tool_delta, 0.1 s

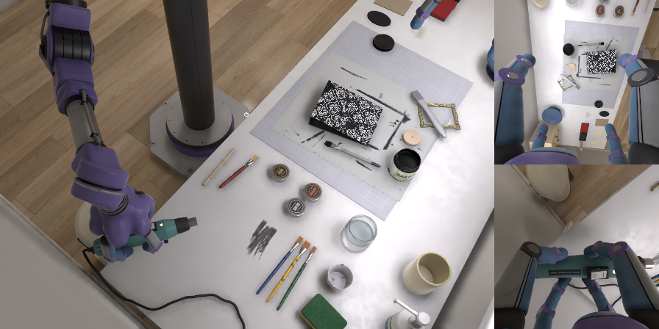R -234 953 330, 4 100 -3, 86 -5 -50, 52, tips 0 -36 177, 36 -4 176, -6 35 176, -35 6 176. L 466 592 685, 2 100 -4, -97 1 -23, 195, tips 0 110 179, 110 0 179, 0 -110 179, -110 0 179. Camera 1059, 2 88 48, 100 -3 0

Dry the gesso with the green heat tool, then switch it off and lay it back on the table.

R519506456492500515485t499519491i475520487m523479489r521478489 L500500500500500500500
